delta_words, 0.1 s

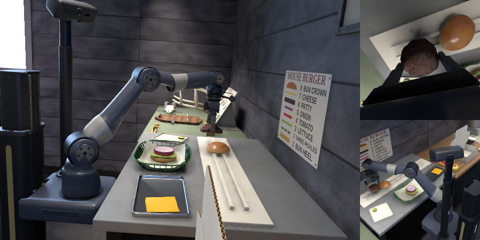R 166 290 1361, 1 100 -1, -2 -1 -100, 95. Base. Camera 391, 1 19 98, 100 -6 0

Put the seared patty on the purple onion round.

R left 1 near 1 tipaway 0 close 1 B500500500
